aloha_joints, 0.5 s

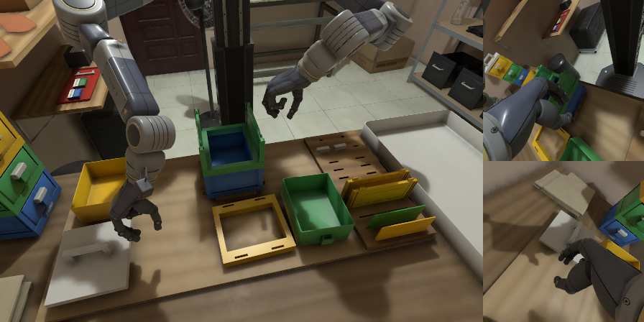R joints 30 80 -114 51 68 -67 122, 630 -326 105, 15 22 -97, 8 -98 -20, 34, tips 15 22 124, 24 71 126, 6 71 126, -10 40 66, -21 39 59. L joints 28 66 -75 82 97 -90 -74, 427 45 225, 3 2 -100, 57 82 3, 22, tips 15 -28 125, 24 -66 125, 6 -65 125, -10 -40 66, -21 -40 60. Torso joints 705. Base. Camera 980 -164 627, -70 12 -70, 19 98 -2
[0.494, 1.144, -1.307, 1.426, 1.696, -1.575, -1.290, 0.23, 0.015, -0.028, 0.125, 0.024, -0.066, 0.125, 0.006, -0.065, 0.125, -0.010, -0.040, 0.066, -0.021, -0.040, 0.060, 0.531, 1.389, -1.998, 0.888, 1.189, -1.165, 2.137, 0.35, 0.015, 0.022, 0.124, 0.024, 0.071, 0.126, 0.006, 0.071, 0.126, -0.010, 0.040, 0.066, -0.021, 0.039, 0.059, 0.705, 0.000, 0.000, 0.000]

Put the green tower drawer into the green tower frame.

[0.414, 1.206, -1.382, 1.258, 1.677, -1.691, -1.703, 0.23, 0.015, -0.028, 0.125, 0.024, -0.066, 0.125, 0.006, -0.065, 0.125, -0.010, -0.040, 0.066, -0.021, -0.040, 0.060, 0.533, 1.391, -1.997, 0.891, 1.189, -1.167, 2.137, 0.36, 0.015, 0.022, 0.124, 0.024, 0.071, 0.126, 0.006, 0.071, 0.126, -0.010, 0.040, 0.066, -0.022, 0.039, 0.059, 0.704, 0.000, 0.000, 0.000]
